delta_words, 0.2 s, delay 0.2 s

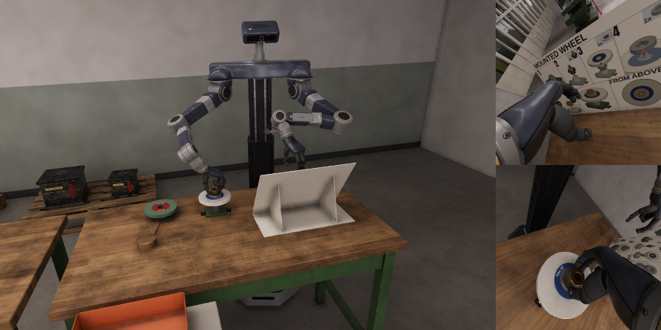R -177 660 1324, 0 100 0, 82 0 57, 40, tips 15 19 124, 24 75 125, 6 74 126, -10 41 66, -21 39 59. L 193 581 1387, 0 100 0, -62 0 79, 66, tips 15 -6 124, 24 -87 125, 6 -87 125, -9 -40 66, -21 -39 59. Base. Camera 782, -1 38 93, 100 3 0

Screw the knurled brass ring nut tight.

R right 2 up 1 ccw 39 close 21t500505500i500494500m500495500r500500500l501500501 L right 1 tipaway 0 open 1t500500500i500500500m500500500r500500500l500500499 B500500500
